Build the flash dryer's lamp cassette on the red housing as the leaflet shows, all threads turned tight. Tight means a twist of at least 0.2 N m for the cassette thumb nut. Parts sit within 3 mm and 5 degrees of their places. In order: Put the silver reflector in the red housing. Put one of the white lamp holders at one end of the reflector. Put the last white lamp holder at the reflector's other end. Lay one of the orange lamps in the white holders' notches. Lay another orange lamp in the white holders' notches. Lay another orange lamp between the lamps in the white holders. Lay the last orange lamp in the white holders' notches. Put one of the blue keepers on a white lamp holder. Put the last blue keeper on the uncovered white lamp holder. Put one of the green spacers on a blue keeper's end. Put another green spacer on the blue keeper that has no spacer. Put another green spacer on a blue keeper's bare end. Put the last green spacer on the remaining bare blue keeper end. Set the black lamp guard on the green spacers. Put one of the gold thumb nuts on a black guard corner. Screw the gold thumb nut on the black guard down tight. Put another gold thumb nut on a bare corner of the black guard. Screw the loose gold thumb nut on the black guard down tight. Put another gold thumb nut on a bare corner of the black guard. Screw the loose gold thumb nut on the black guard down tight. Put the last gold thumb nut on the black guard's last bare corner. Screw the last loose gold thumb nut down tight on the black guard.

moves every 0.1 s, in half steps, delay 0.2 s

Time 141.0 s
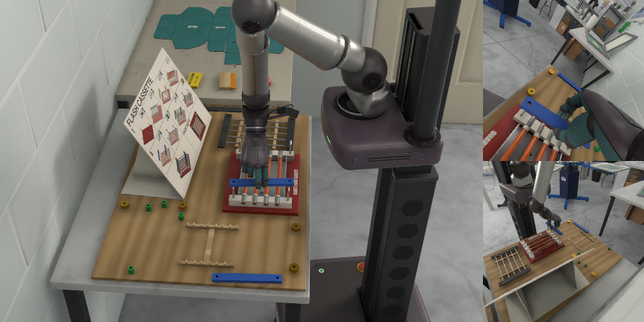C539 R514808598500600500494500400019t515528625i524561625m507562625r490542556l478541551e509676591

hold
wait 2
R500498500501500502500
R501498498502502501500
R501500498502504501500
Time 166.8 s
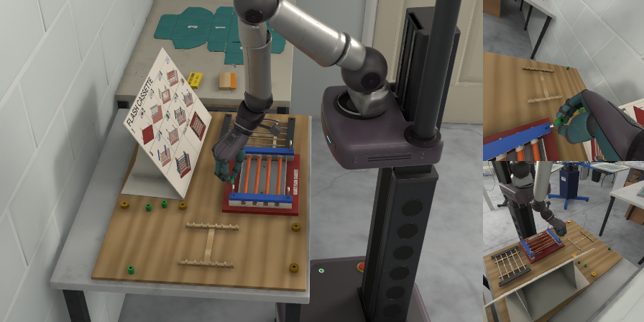C539 R494807602500600500423500436006t514538624i524559626m506557625r490543556l478541551e511672596

hold
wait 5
R502500501498500501500
R503502503494500502500
R504504505492500500500
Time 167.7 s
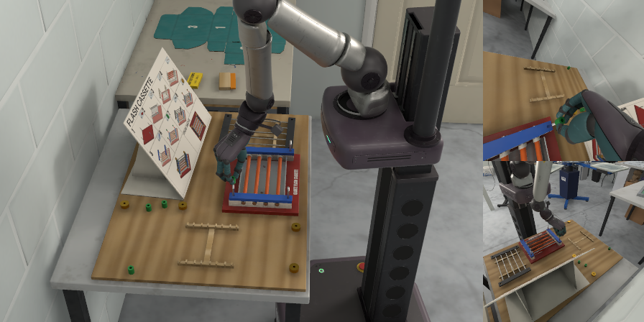C539 R495808602500600500423500436006t514538624i524559626m506557625r490543556l478541551e510673596

R504504505
R503506503
R502508501
R502512501
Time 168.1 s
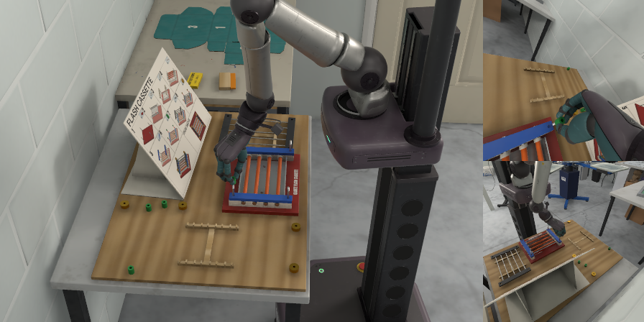C539 R495808602500600497423498436006t514538624i524559626m506557625r490543556l478541551e509674598

R502514501
R502514501
R502514501
R502514501
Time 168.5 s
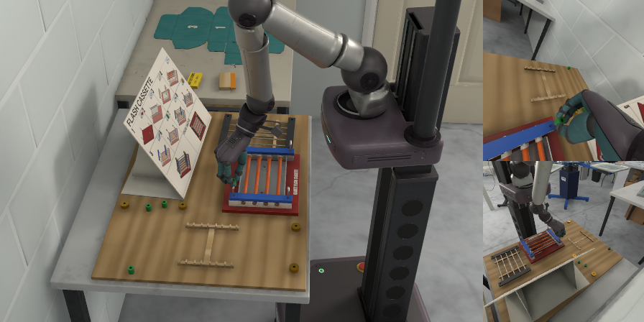C539 R495811602500600496423498437006t514538624i524559626m506557625r490543556l478541551e507676599

R501514502
R501514502t504518493i497486494
R502512499
R502514499
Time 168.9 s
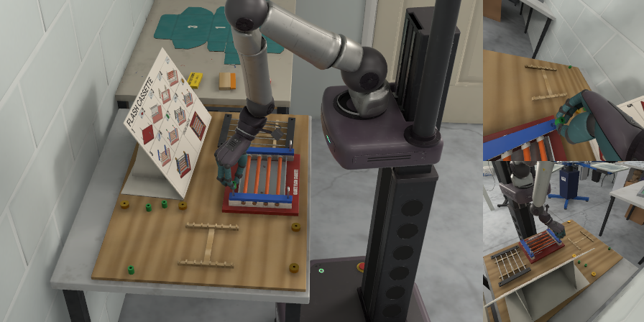C539 R495813602500600496423498437006t514538624i524559626m506557625r490543556l478541551e506679599

R502498501
hold
hold
hold
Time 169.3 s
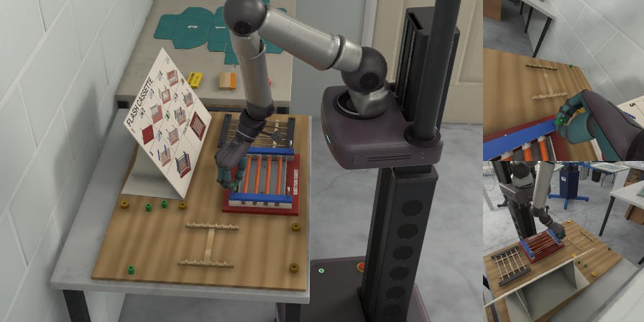C539 R495814602500600496423498437006t514537624i524558625m506557624r490543556l478541551e504681599

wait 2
R502500499501500502500
R504500499501500504500
R504500499500500506500
R503500497500500506500
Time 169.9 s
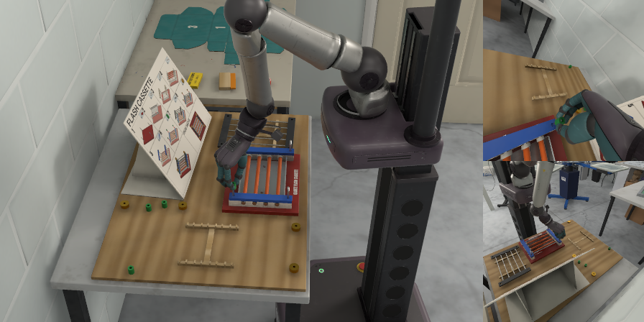C539 R495814602500600497423498437006t514537624i524558625m506557624r490543556l478541551e505680599

R501500498500500506500
hold
R502500499
Rt504519493m500494497
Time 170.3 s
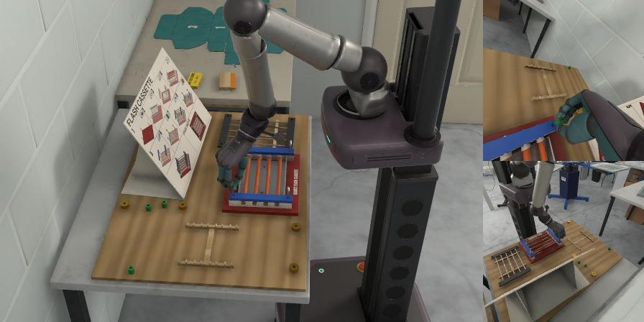C539 R495814602496600497423495437006t514537624i524558625m506557624r490543556l478541551e505681599

R502502501
R502506501
R502510501
R502512501
R502514501
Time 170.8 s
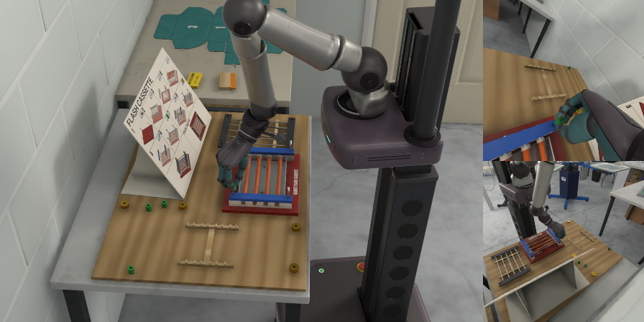C539 R495814602496600497423495437006t514537624i524558625m506557624r490543556l478541551e504681599

R502514501
R502514501
R502514501
R502514501
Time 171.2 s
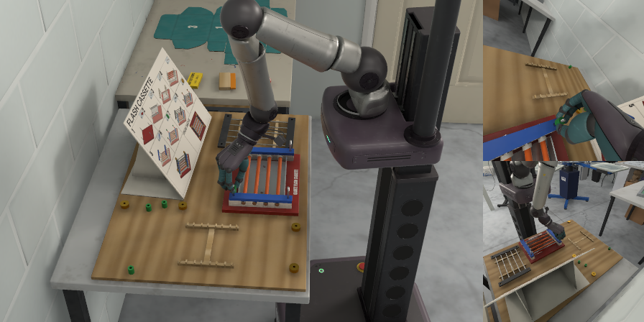C539 R495817602496600497423495436006t514537624i524558625m506557624r490543556l478541551e503684599

R502512499
R500510500
hold
hold
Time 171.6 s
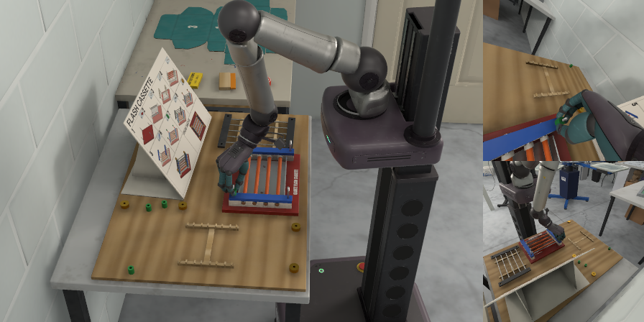C539 R495819602496600497423495437006t514537624i524558625m506557624r490543556l478541551e501687599

R502500501
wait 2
Rt503513496i498491497m500496498
Rt501503499i500498499m500499499
Rt500499500i500502500m500502500
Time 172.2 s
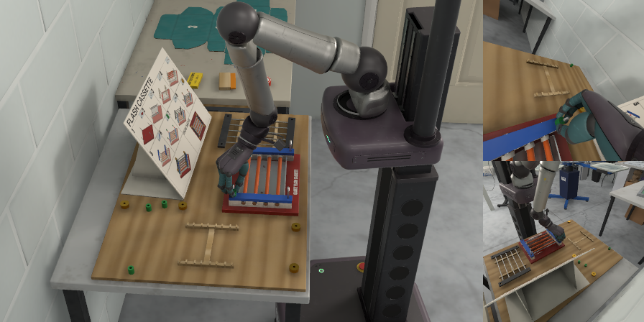C539 R495820602496600497423495436006t514537624i524558625m506557624r490543556l478541551e501688600

Rt500497500i500503500m500504500
Rt500493500i500506500m500507500r500499501l500500501
Rt501491500i500508500m500509501r500498504l500500503
Rt501494500i500505500m500505501l500499503
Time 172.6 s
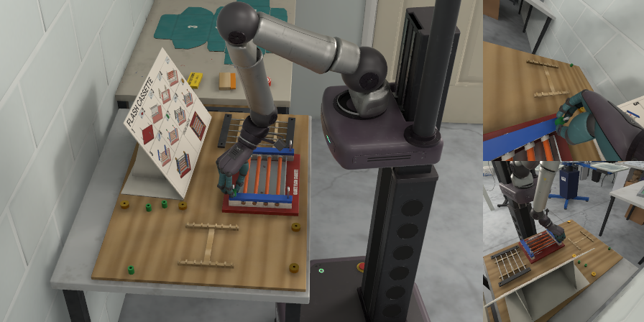C539 R495820602496600497423495437011t514535624i524561626m506560624r490543556l478541551e501688600

Ri500501500r500499506l501498505
R501494502l501499503
R501478502r500500504l500500503
R500460500l500500502
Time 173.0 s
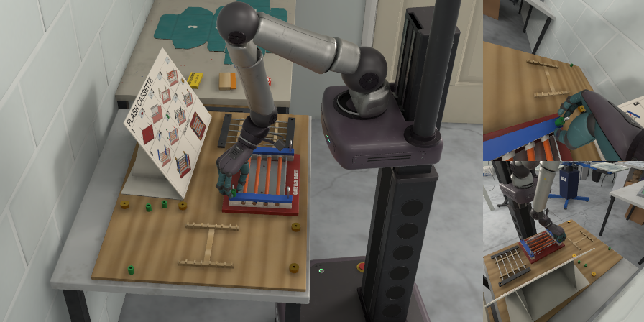C539 R495820602496600497423495437025t515527624i524567625m506567625r490541560l478540555e501688600

R499438498r500500502
R490430488500502500500l501500501
R464442466500506500500r500500501l501500501
R435462439500508500500r500499501e542452451
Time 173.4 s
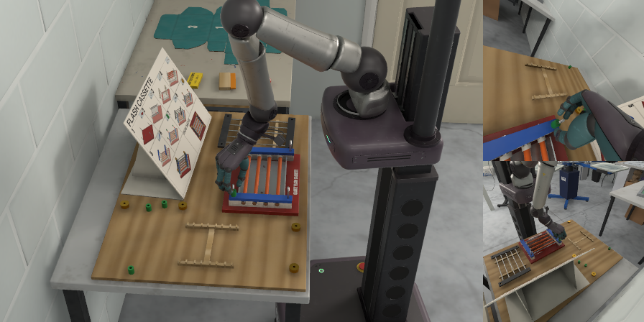C539 R495814602496600497423495437025t515527624i524566625m506567625r490541564l478540558e504682599

R414484420501510498500l500499501
R403498413501512498500
R402508409501512498500
R400512409502512499500
